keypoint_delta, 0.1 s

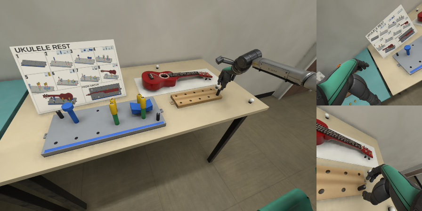R 370 387 596, 0 100 -1, 18 1 98, 34, tips 15 23 124, 23 71 125, 6 71 125, -10 40 66, -22 40 59. L -527 149 139, 1 100 0, 34 0 -94, 96, tips 15 12 123, 21 -106 124, 4 -106 125, -13 -107 122, -28 -104 102. Base. Head -20 36. Camera 474, 3 68 73, 100 -4 0

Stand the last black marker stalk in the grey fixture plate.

R500512500501501508498501493t500505500i500496500m500495500r500500500l500500500 L500500500 B500500500
